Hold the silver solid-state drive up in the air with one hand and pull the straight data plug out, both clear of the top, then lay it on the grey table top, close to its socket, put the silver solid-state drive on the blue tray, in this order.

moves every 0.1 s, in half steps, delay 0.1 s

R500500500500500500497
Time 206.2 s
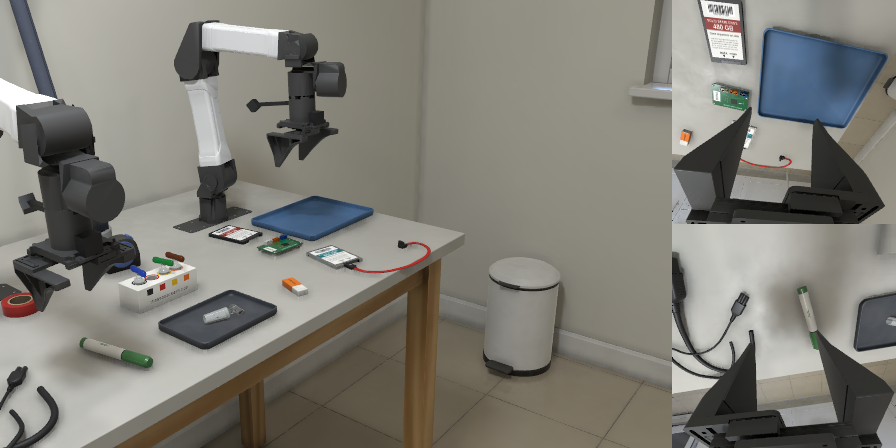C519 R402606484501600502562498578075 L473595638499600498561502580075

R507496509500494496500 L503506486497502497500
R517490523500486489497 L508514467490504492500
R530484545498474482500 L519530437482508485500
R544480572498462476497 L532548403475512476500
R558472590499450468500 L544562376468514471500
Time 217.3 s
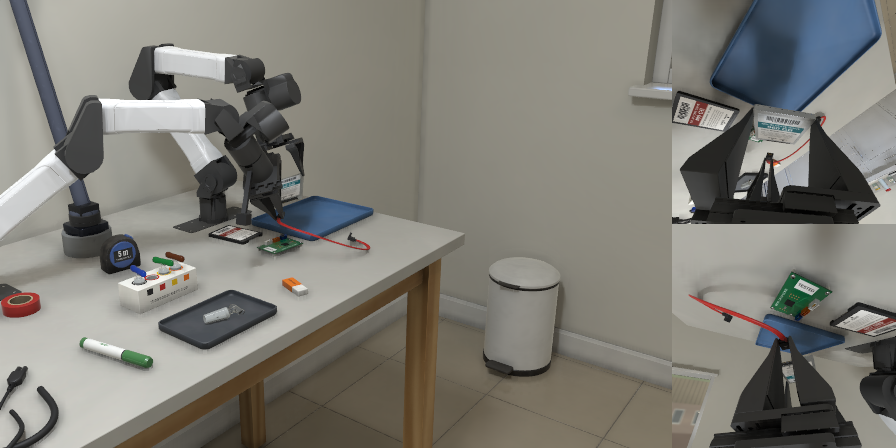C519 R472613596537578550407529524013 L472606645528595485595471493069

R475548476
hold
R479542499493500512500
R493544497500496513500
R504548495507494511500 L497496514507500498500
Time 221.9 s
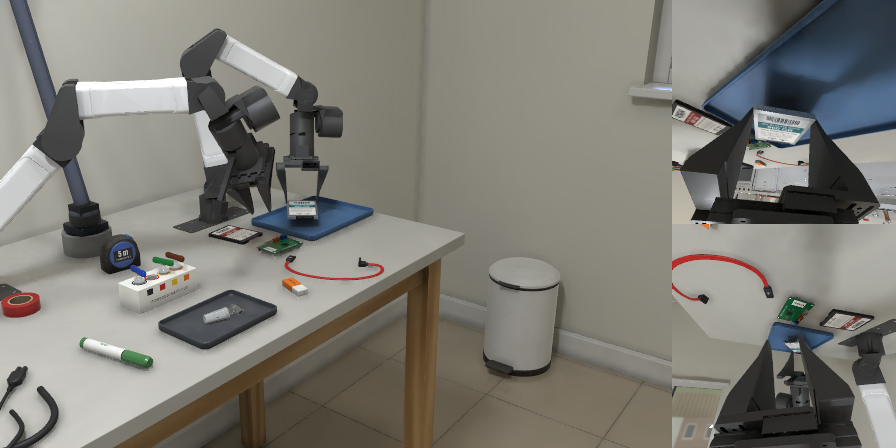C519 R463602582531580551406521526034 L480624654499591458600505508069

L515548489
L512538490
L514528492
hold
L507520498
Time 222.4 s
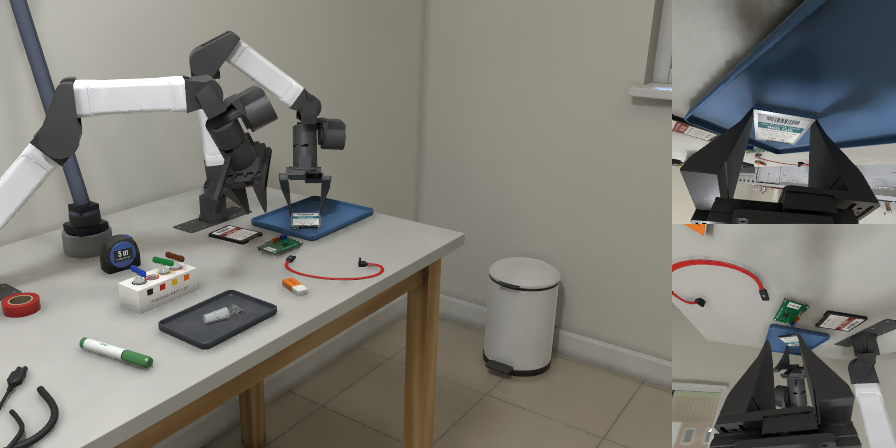C519 R462602582530581550405519526034 L481630653501589454600503507069

L505520498
hold
hold
L500500500500500500500
hold
hold
hold
L500500500
hold
hold
hold
L500500500500500500510
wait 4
L504490501499500497500
L508476501498500495500
L506452500
L504420500
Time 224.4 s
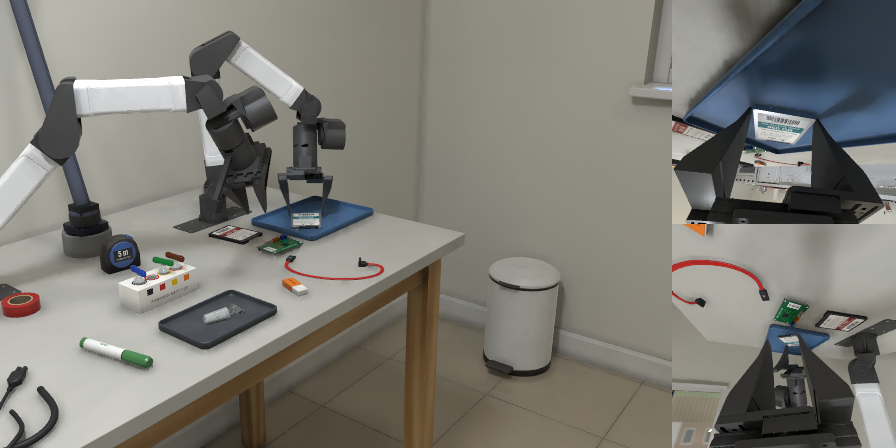C519 R462602582530581550405519526034 L481630653500589454600503507075

L504388500
L499364497
L489370496
L477392493
L471426491
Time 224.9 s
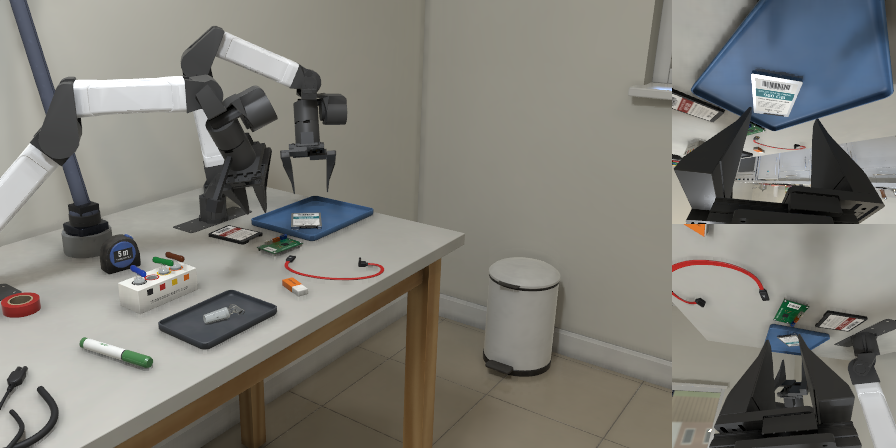C519 R462602582530581550405519526034 L485611653506589455600497507075

hold
hold
hold
hold
hold
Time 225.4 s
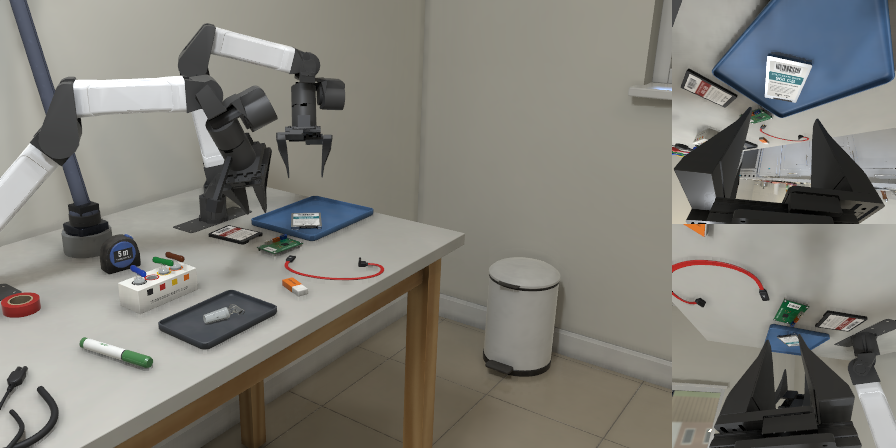C519 R462602582530581550405519526034 L481606652501589454600503507075

hold
hold
hold
hold
hold
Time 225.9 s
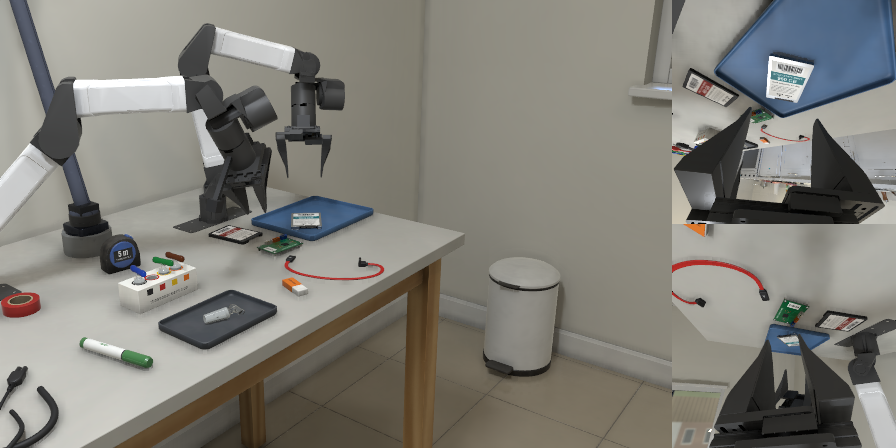C519 R462602582530581550405519526034 L481606652500589454600503507075

hold
hold
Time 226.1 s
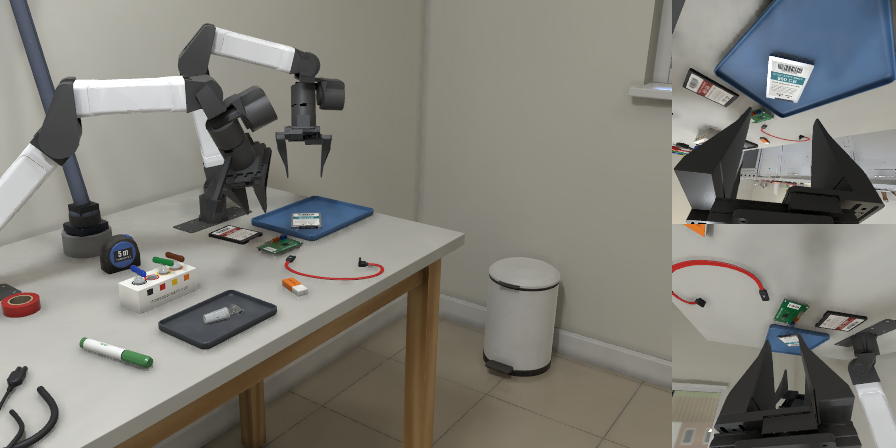C519 R462602582530581550405519526034 L481606652500589454600503507075

hold
hold
hold
hold
hold
L503484499
done
